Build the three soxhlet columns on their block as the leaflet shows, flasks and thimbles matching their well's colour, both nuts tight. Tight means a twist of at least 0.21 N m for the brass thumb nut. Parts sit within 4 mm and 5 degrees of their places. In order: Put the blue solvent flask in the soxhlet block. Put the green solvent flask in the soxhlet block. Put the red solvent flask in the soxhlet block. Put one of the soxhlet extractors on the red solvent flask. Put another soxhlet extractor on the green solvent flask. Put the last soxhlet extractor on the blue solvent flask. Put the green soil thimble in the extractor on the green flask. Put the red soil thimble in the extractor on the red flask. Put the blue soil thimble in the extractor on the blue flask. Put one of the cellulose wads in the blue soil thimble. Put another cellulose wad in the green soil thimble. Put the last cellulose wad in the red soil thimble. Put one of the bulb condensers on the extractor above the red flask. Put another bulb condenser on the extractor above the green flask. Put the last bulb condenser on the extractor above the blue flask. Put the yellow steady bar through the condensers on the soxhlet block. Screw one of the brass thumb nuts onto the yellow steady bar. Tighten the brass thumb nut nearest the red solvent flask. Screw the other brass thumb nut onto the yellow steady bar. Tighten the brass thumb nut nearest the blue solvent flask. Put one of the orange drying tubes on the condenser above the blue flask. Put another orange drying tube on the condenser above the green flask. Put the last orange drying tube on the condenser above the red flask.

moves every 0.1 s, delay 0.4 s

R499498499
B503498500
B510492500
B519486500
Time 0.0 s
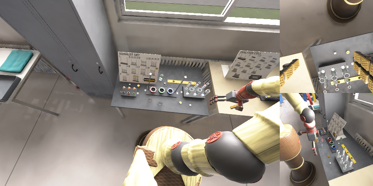C566 R656694310499600500404500529132e601547266

B523483500
B522484500
B516488500
hold
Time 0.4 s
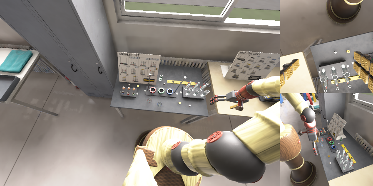C566 R657693311500600500404500529132e602547267

hold
hold
hold
hold
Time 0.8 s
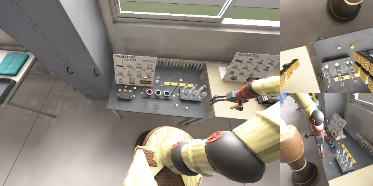C566 R655695309499600499404499529132e598547264

R491502505500499500460
R475502507500499500460
R460504508500498500460
R452507510
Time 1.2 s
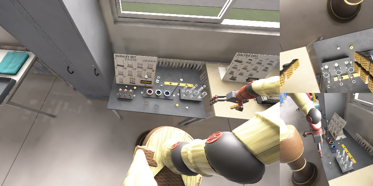C566 R657693310500600500404500529132e602546267

R449509511501497500500
R450510512501497500500
R451510513501497501460
R452510513500497501460
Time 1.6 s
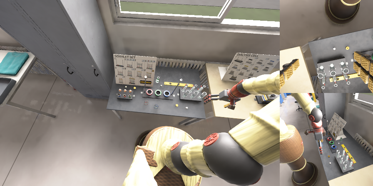C566 R644696313500600499404500527132e596546267

R451510513500497501460
R450511512501497502460
R450510512501497502460
R451510512501498501466
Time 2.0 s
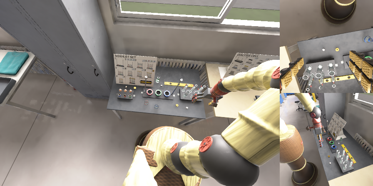C566 R624701319501600499403501523111e589545271

R451510512501498501500
R451511513501497501500
R451511512501497501500
R451511512501497502500
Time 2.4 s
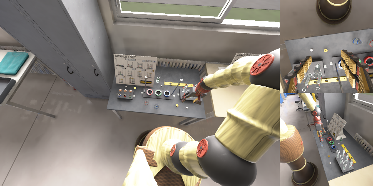C566 R603706324501600499402501519074e580546276

R451510512500497502500
R452509513
R455509512501498501500
R459509510501497501500
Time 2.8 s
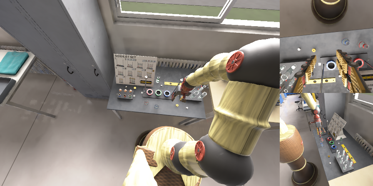C566 R582711330501600500401501515054e571548282

R468508508
R478507505500499502500
R489503503
hold
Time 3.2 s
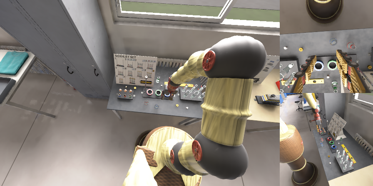C566 R562716335501600500401502512054e561551288

hold
hold
hold
hold
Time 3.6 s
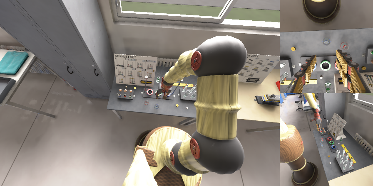C566 R554718337501600499401501510054e556554292

R501498498
hold
R501497498
hold
hold
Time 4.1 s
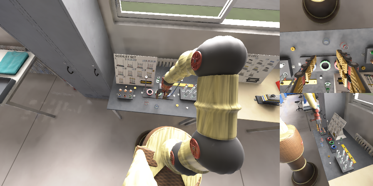C566 R554718337500600500401500510054e556554292

hold
R501500499
R501505498e500507504
R501511498e500514503
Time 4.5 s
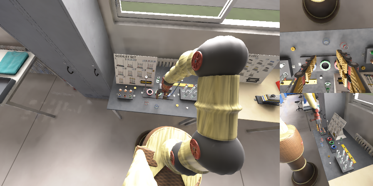C566 R554718337500600500401500510054e556554292

R500517498e499519503
R500521499e499523506
R501521499e500523506
R501519499e500521504
R501516499e500519502
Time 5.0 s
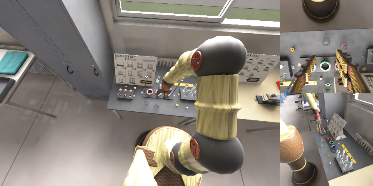C566 R554719337500600499401500510054e556555292

R501515499e500519502
R501515499e500519502
R500515499e500519502
R500516499e499519502
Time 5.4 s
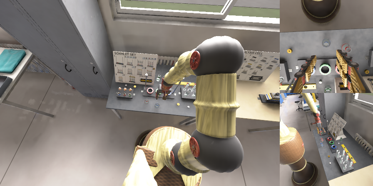C566 R554720337500600499401500510054e556555294

R501516499e500519502
R501516499e500519502
R501516499e500519503
R500514499e500518502
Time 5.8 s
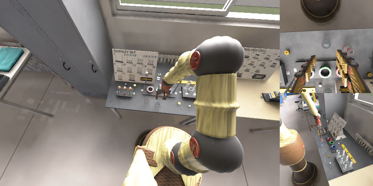C566 R554720337500600499401500510054e556555294

R500514499e500518502
R501515499e500518502
R501515498e500518502
R501515499e500518503
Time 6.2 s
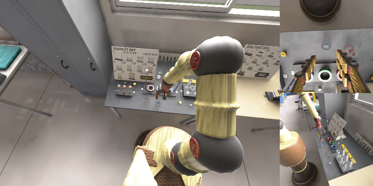C566 R554720337500600499401500510054e556556294

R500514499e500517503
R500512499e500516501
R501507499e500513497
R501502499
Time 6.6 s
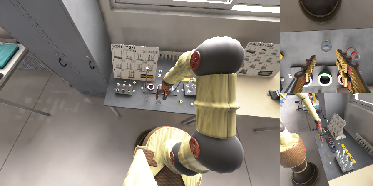C566 R554720337500600499401500510054e556555293

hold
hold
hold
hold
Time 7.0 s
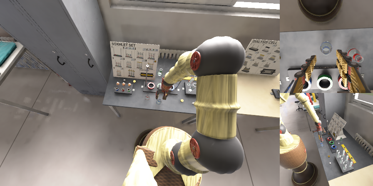C566 R554719337500600499401500510054e556555292

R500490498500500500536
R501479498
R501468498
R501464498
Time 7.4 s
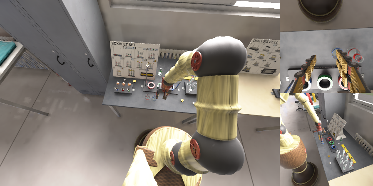C566 R554719337500600500401500510054e556555292

R500465500
R500470499500500500500
R500476499
R501483499
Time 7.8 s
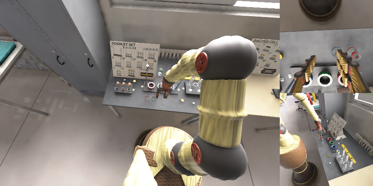C566 R554711337500600500401500510058e556550286

R501491499
hold
hold
hold
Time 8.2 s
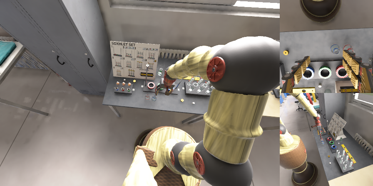C566 R554698337500600500401500510090e556543277

R495507502500500500464
R490517506
R486529510
R484535510
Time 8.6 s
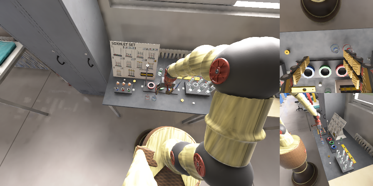C566 R554696337500600500401500510090e556542276

R484536509
R486532508
R490526505
R494519503
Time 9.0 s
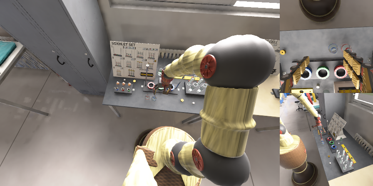C566 R550704340500600499401500510090e554547284

R498509501
R500502499
hold
hold
